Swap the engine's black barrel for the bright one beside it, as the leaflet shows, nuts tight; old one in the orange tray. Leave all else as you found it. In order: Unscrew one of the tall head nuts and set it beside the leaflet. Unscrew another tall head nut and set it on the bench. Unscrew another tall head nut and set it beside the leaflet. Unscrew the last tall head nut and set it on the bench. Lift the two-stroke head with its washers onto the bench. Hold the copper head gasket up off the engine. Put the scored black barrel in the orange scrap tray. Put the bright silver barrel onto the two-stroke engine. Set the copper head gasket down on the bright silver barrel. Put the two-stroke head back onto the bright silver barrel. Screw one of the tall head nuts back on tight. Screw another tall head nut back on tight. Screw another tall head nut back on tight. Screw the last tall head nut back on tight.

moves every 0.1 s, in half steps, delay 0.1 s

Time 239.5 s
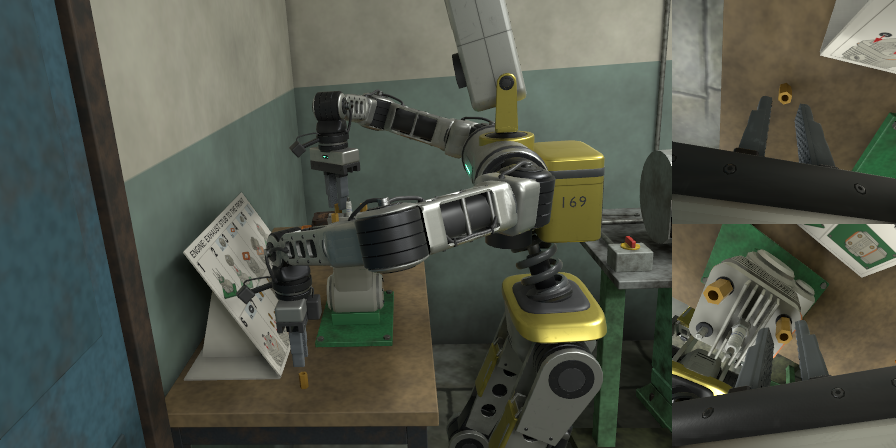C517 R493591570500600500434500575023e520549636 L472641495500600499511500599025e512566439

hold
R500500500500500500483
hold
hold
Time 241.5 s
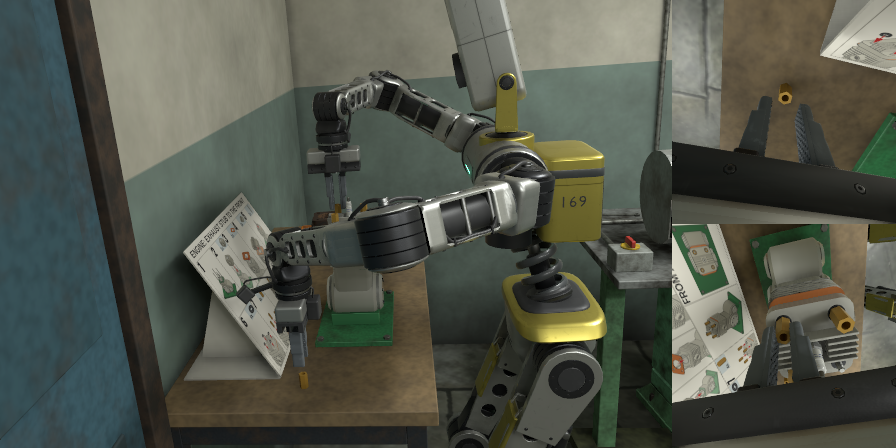C517 R493591570500600499598500482013e525536635 L472641495500600500511500599025e512565439

R501500502502614499500
R503500501502614499500e513470489
R503500501501614497500
R503500501501614497500
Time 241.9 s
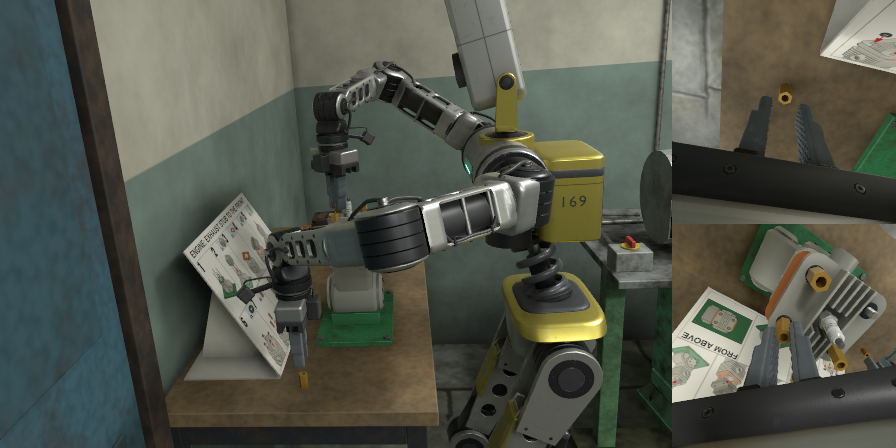C517 R493591570500600499553500415013e527531633 L472641495500600499511500599025e512565439

R503500501501614497500e514470487
R503500501500614500500
R503502501502614499500
R503502501501614497500
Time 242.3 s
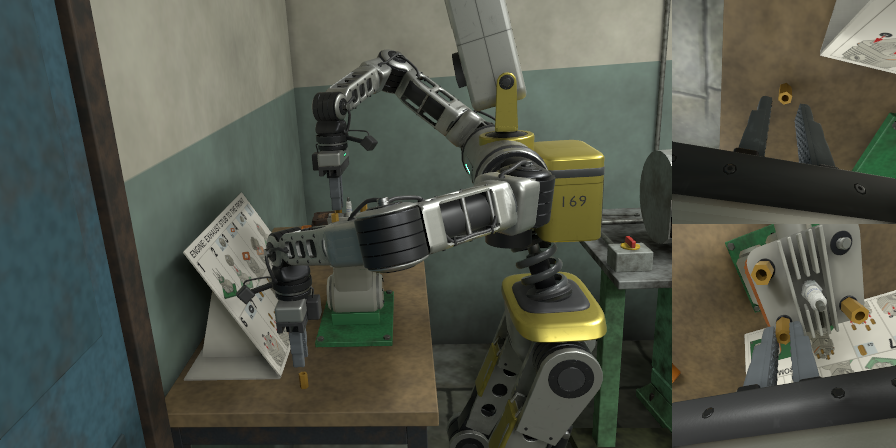C517 R493591570500600499472499404013e530525631 L472641495500600500511500599025e512565439

R503502501499614498500e520466477
R502502499500612500500
R502502499502598499500
R502502499501576497510
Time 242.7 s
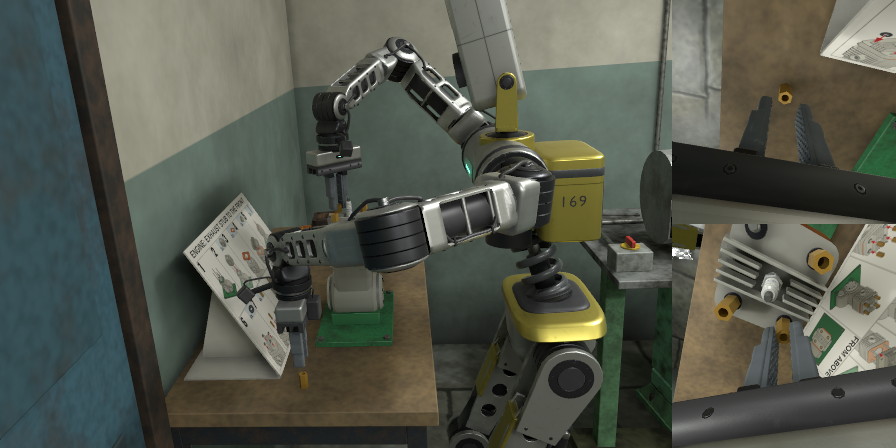C517 R493591570499600499411499455013e534518626 L472641495500600499511501599025e512565439

R502500499499544498500
R500500500500516500500
hold
R500500500500492500500
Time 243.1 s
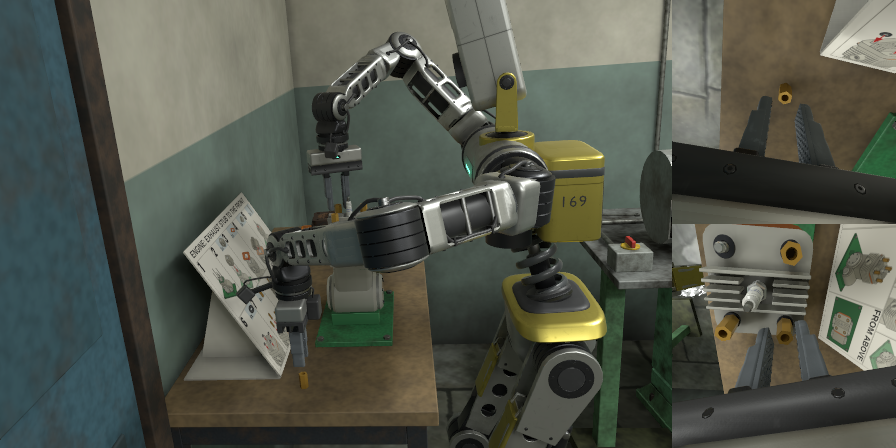C517 R493591570500600499402500481023e536515624 L472641495500600499511501599025e512565439

R500500500500458500500
R500500500500422500500
R498500501500398500500
R500500500500388500500
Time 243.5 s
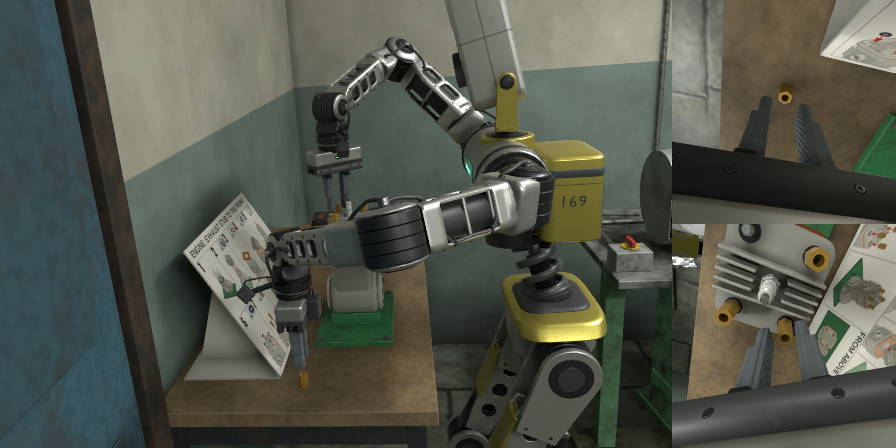C517 R493591570500600500416500445023e534518626 L472641495500600499511500599025e512565439

R500500500500386500500
R500500500498386501500e487526517
R500500500498386501500
R502500499501386502500
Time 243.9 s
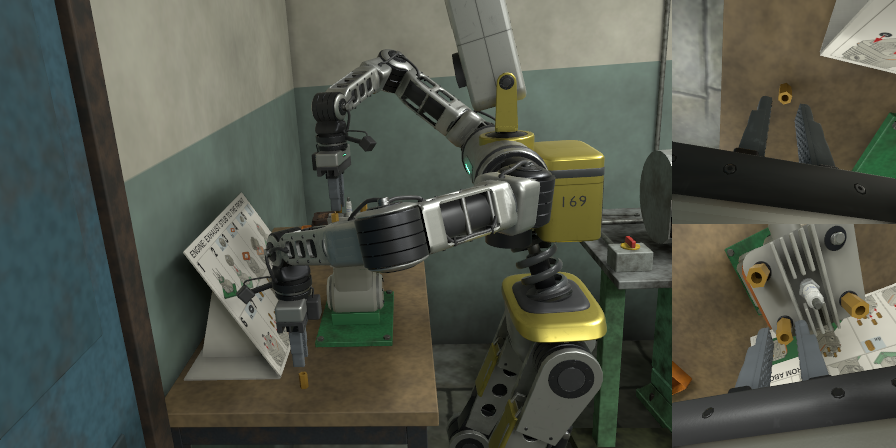C517 R493591570500600499484499401023e530524630 L472641495500600500511500599025e512565439

R500500500501386502500
R498500501500386500500
R498502501500386500500e488524508
R500502500500386500500
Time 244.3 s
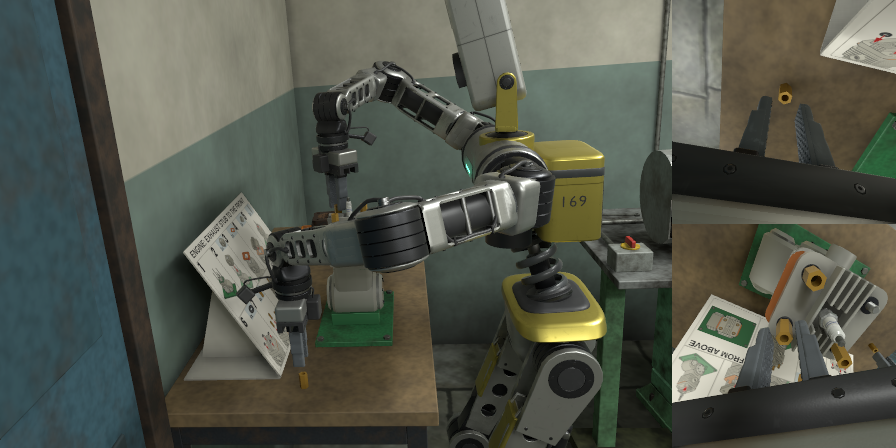C517 R493591570500600500563500422023e527531633 L472641495500600499511500599025e512565439

R502500499500386500500
R500500500500386500500
R500500500500386500500e491522505
R500500500500386500500
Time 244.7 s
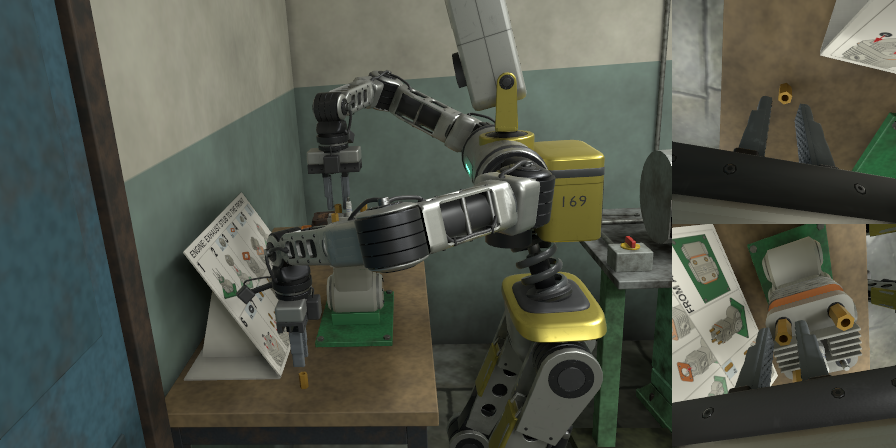C517 R493591570500600500600500494023e525536635 L472641495500600499511500599025e512565439

R500500500500384500500
R500500500500384500500e491522503
R500500500500386500500
R500500500500386500500
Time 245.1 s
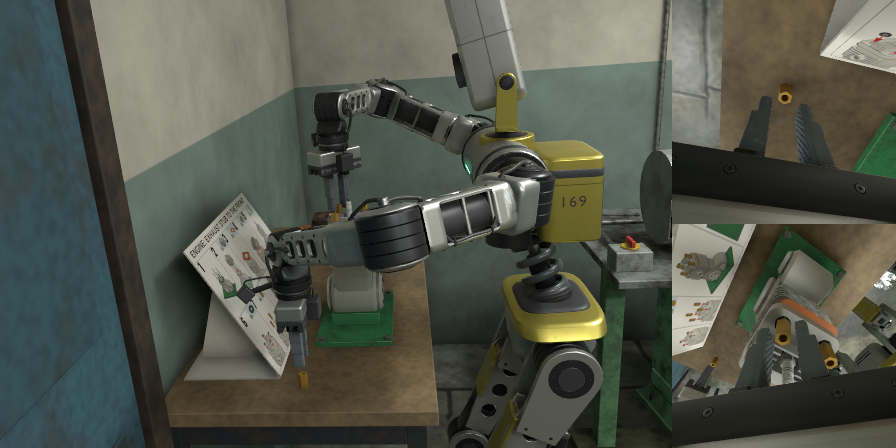C517 R493591570500600500571500571023e523541636 L472641495500600499511500599025e512565439

R500500500500386500500e494516502
R500500500500386500500
R500500500500386500500
R500500500500388500500
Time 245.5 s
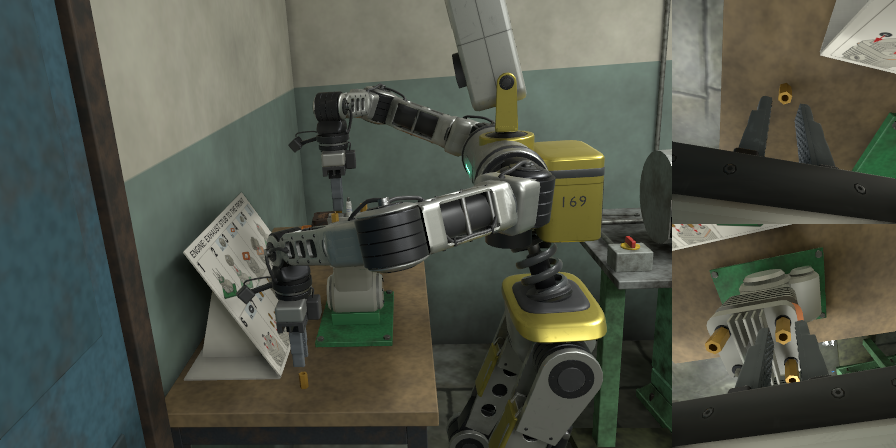C517 R493591570500600500495500600023e521545636 L472641495500600500511500599025e512565439

R500500500500404500500
R500500500500424500500e498506501
R499500498500456500500
R500500500500484500500
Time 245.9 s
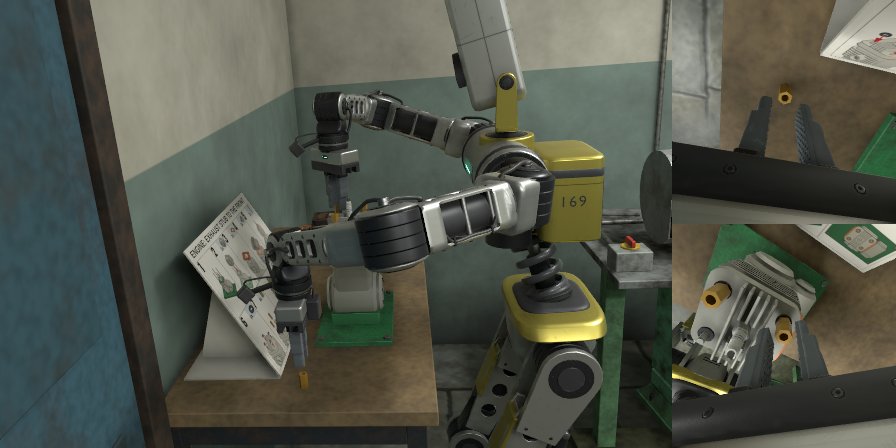C517 R493591570500600499436501577023e520549636 L472641495500600499511500599025e512565439

hold
hold
R500500500500500500477
hold
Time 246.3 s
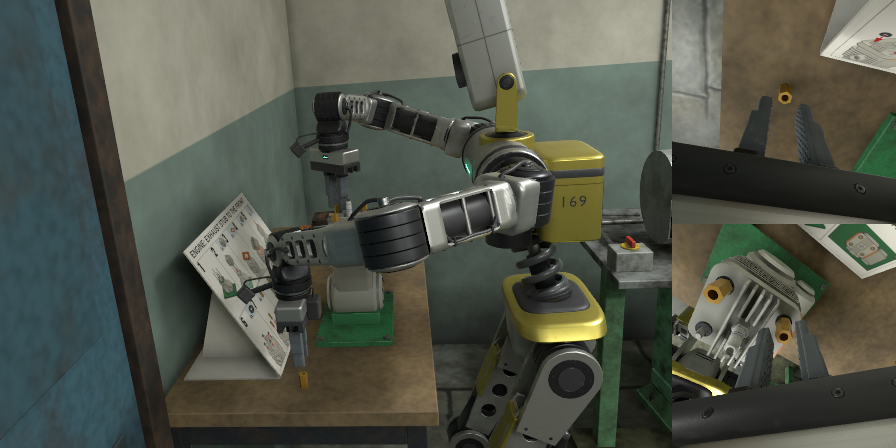C517 R493591570500600499434501575023e520549636 L472641495500600499511500599025e512565439

hold
hold
R500500500500506500500 L500502500
R500500500500536500500 L501520502
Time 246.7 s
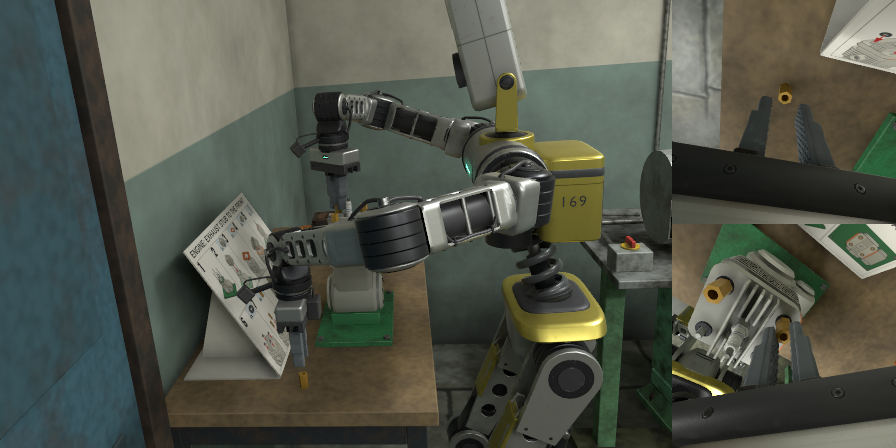C517 R493591570500600499434500575013e520549636 L472641495500600499511500599025e512565439

R500500500500570500500 L501538502e492510509
R500500500500590500500 L503542501
R500502500500598500500 L500534500
R500502500500600500500e506480498 L500522500
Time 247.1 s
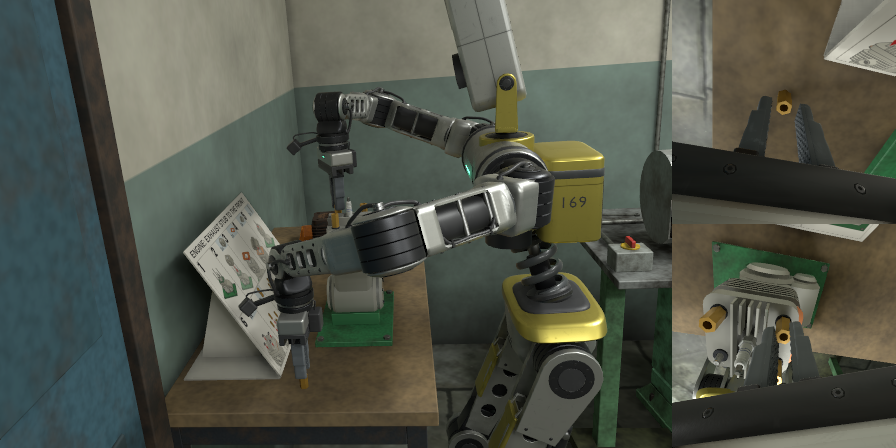C517 R493591570500600499480501598013e520547636 L472648495500600499511501599025e511567440

R500502500499600498500 L500508500500500500482
R500502500499600498500
R500502500499600498500
R501502502502600499500e508480497
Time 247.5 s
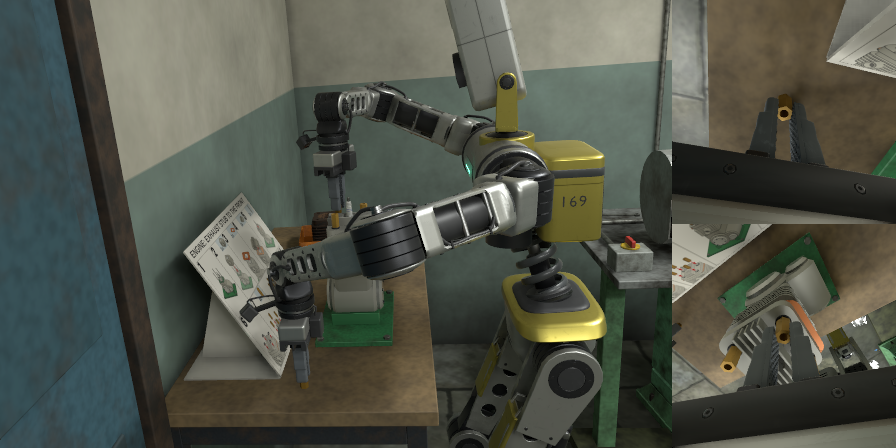C517 R493591570500600499551501586013e522543636 L472650495500600499511500599013e511568441

R501502502502600499500
R501502502500600500500
R501502502499600498500e509478497
R501502502499602498500
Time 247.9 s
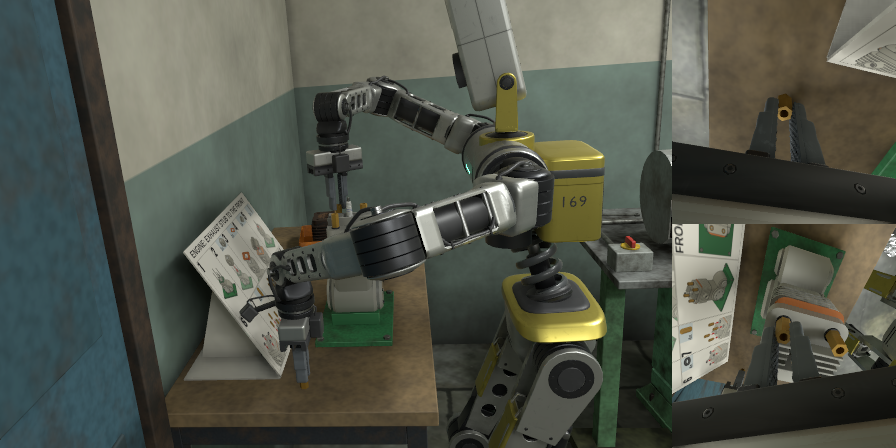C517 R493591569500600499595501530013e523540635 L472650495500600499511500599013e511568441

R501502502502602499500
R501502502502600499500
R501502502502598499500e511476494
R503502501501594497500
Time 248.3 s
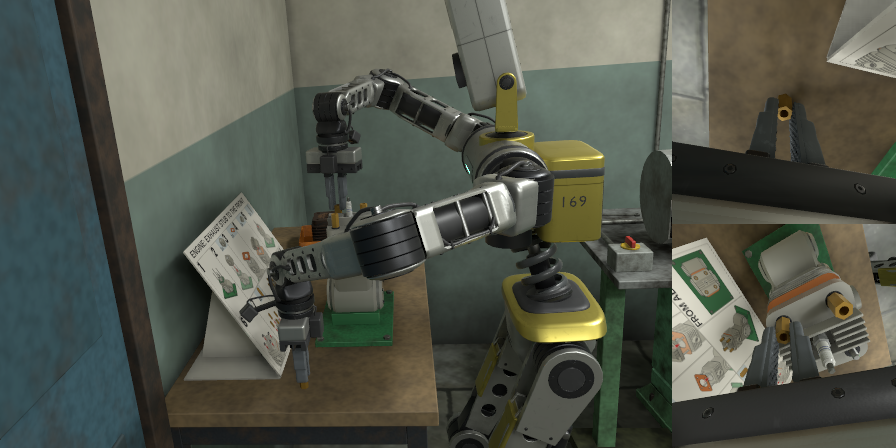C517 R493591569500600499591500458013e525535635 L472649495500600499511501599013e511568441

R503502501501588497500
R503502501499576498500
R503502501500566500500
R503502501502556499500e508482493
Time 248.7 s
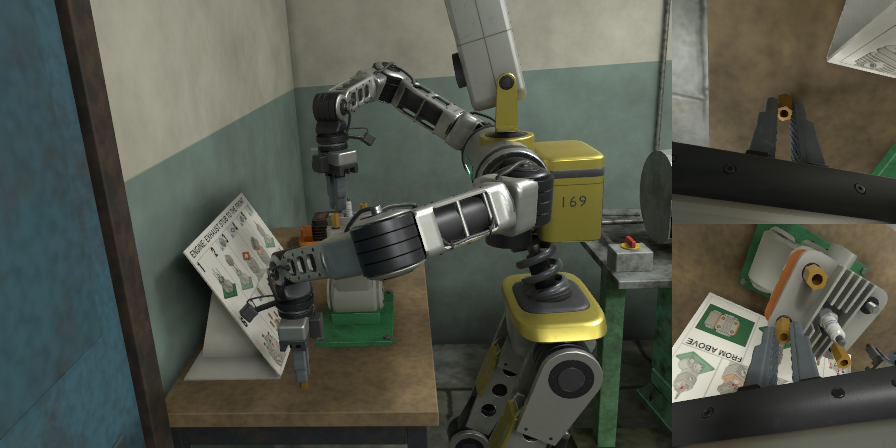C517 R493591570500600499551499414013e527531633 L472650495500600499511501599013e511568441

R503502501501550497500
R503502501499546498500
R503502501500538500500
R503502501500524500500
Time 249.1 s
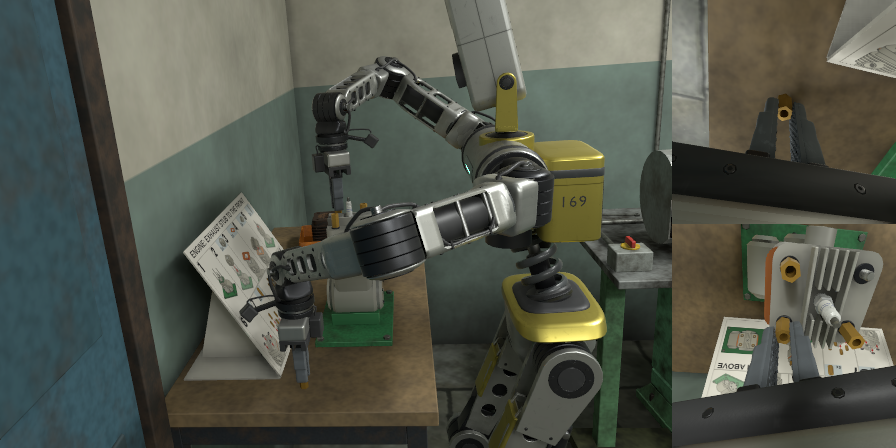C517 R493591570500600499518499402013e528528632 L472649495500600499511501599013e511568441

L500500500
hold
hold
R500500500500500500500
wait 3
R500500500500500500512
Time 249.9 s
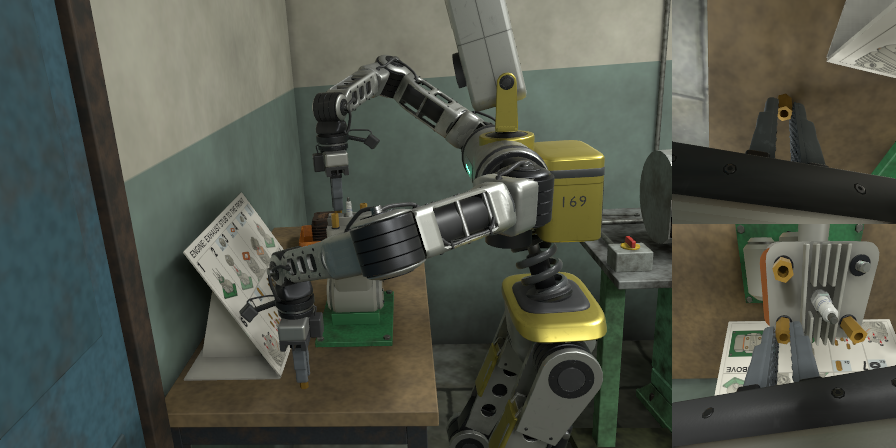C517 R493591570499600499512499401013e529528632 L472650495500600499511501599013e511568441

hold
hold
hold
R500490500
R503466501501502497500
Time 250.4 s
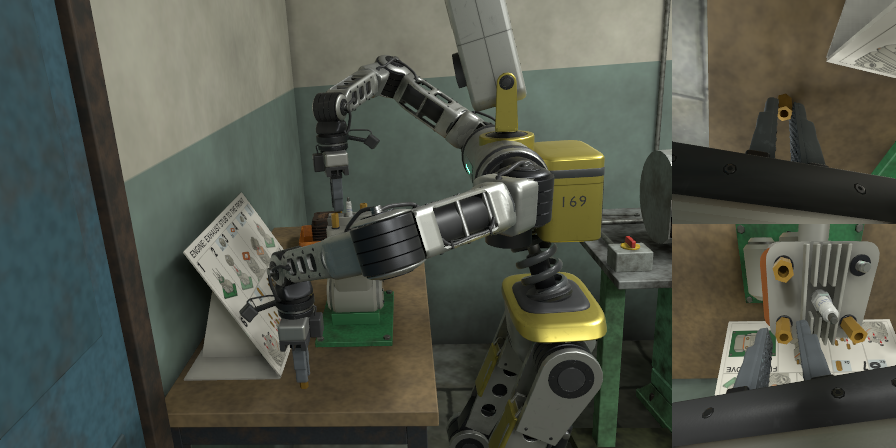C517 R493591570499600499511499401025e529528632 L472649495500600499511501599013e511568441

R504440505
R506416511500500500500
R513416532500500500535
R525448568500500500500
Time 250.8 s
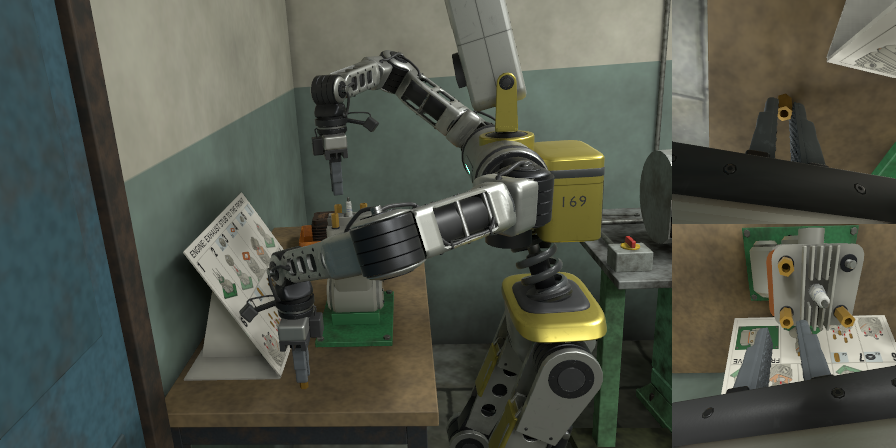C517 R493580571500600500511500401025e532524632 L472650495500600499511501599013e511568441

R535486596e560514577
R540508607e566526583
R540514607e565536581
R540516607e568546576
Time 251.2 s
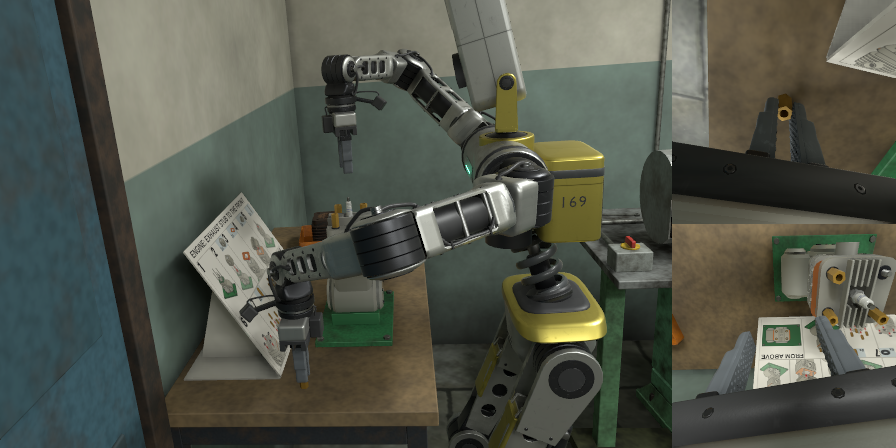C517 R500574588500600499511499401060e543526646 L472650495500600499511501599013e511569441

R540518607
R540520605
R536518593
R529514573
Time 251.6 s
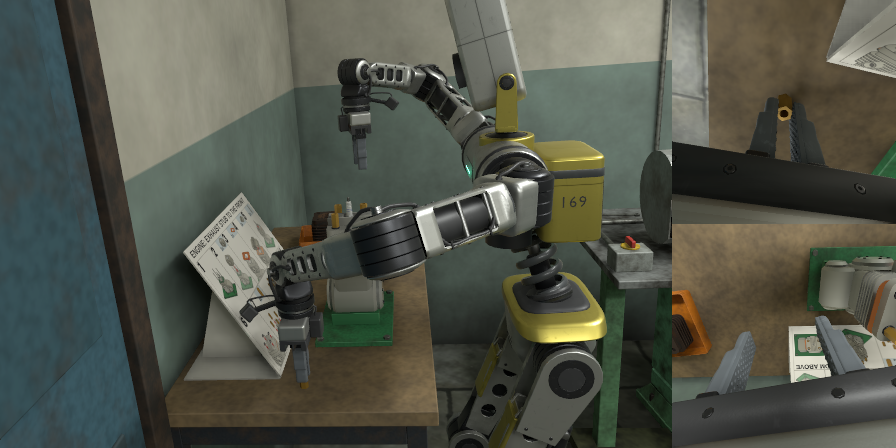C517 R509578611500600499511499401060e558538661 L472649495500600499511501599013e511568441

R519508549
R508504523
hold
hold
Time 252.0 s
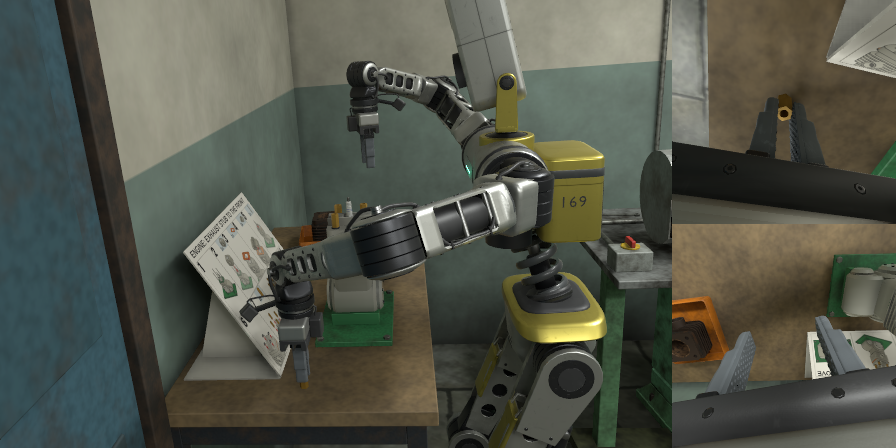C517 R513580622500600499511499401060e566546667 L472649495500600499511501599013e511568441

L501476502500498500500
L502450506500494500500
L511428521501482502500
L523418537500472500500
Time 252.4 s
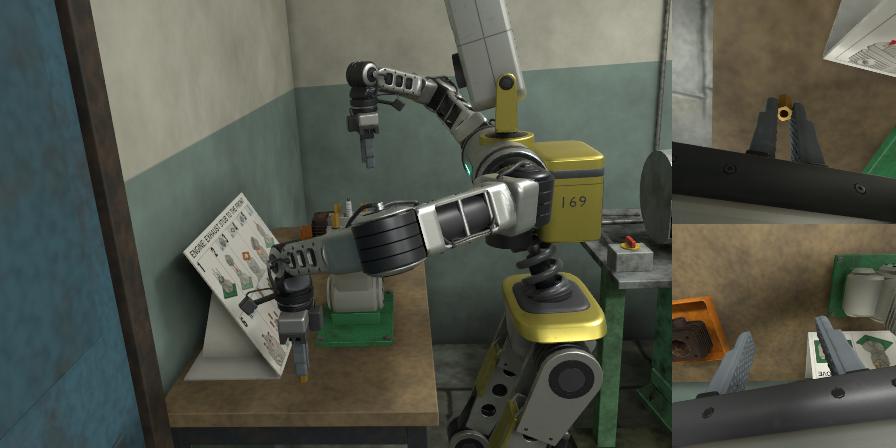C517 R513580622500600500511500401060e566545667 L472644496500600500509500600013e511567440

L530414551500468500500e492458515
L534416558500468500500e489454523
L535418560500468500500
L535420560499466498500
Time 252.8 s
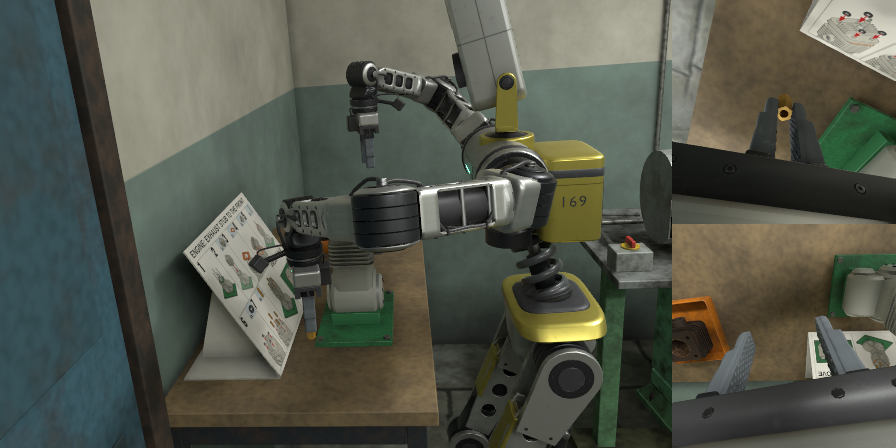C517 R513580622500600500511500401060e566545667 L478627506499600500487500599013e510558442

L536418562501466497500
L536418562502468499500
L538418561500468500500e491448543
L536418562500468500500e493444549
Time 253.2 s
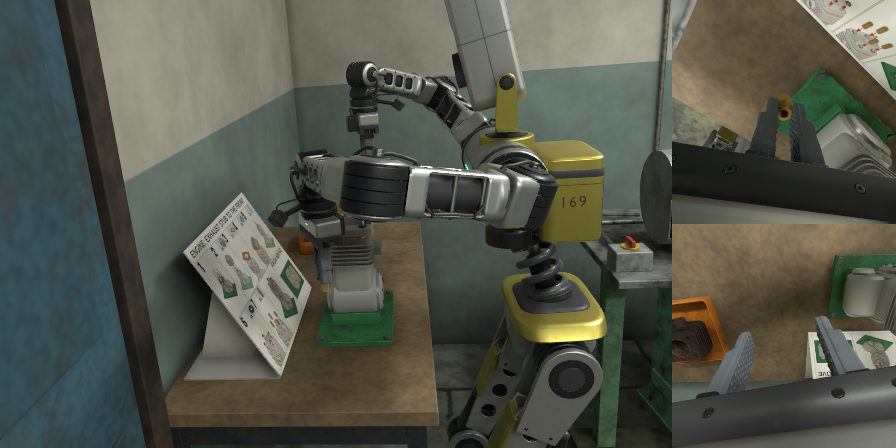C517 R513580622500600500511500401060e566545667 L486609518500600500464500593013e507550450

L536418562500466500500e496444552
L536420562500466500500e499446553
L538422563500466500500e503446558
L538424568502466499500e508448561
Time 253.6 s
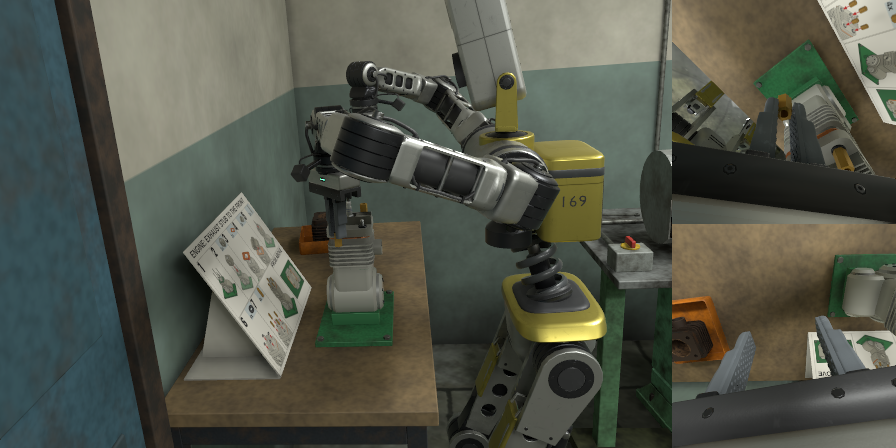C517 R513580622500600500511500401060e566545667 L493592531499600499442500581013e507538461

L541430571502468499500e512450566
L540442569500468500500e514454567
L534488556500466500500
L524536538502464499500
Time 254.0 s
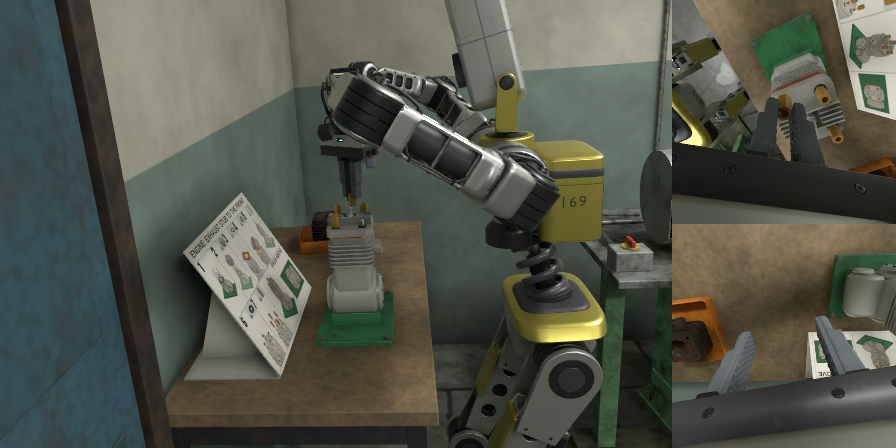C517 R513580622500600500511500401060e566545667 L502577546499600499424500565013e509527475

L510554518502474499500
L502544506500488500500
L501524502
L500508500500500500500
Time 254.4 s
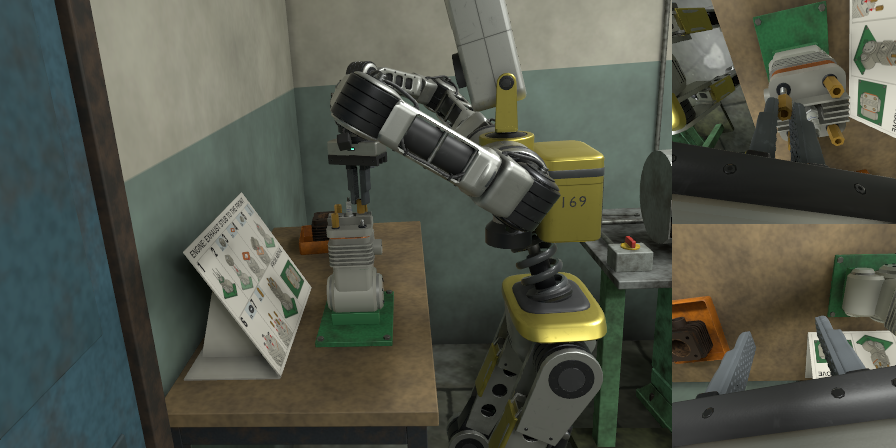C517 R513580622500600500511500401060e566545667 L505586551500600499413500550013e508527480

hold
hold
L500502500
L500504500
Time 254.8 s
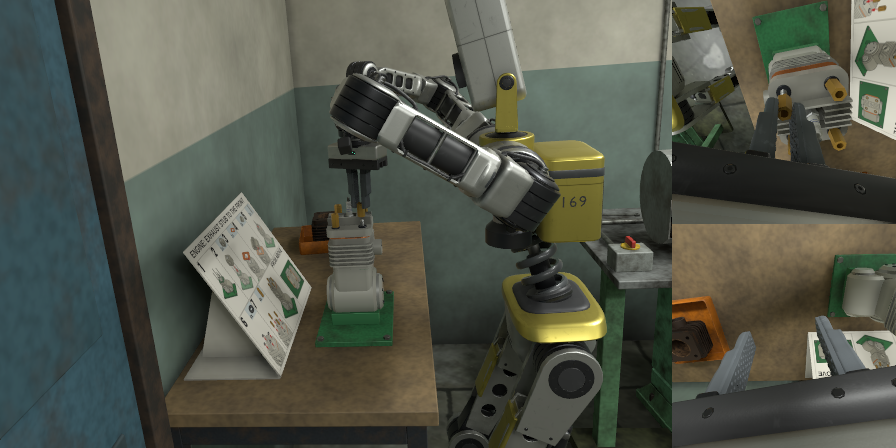C517 R513580622500600500511500401060e566545667 L505586551500600500413500550013e508528479

L500508500
L500510500
L500510500
L500510500
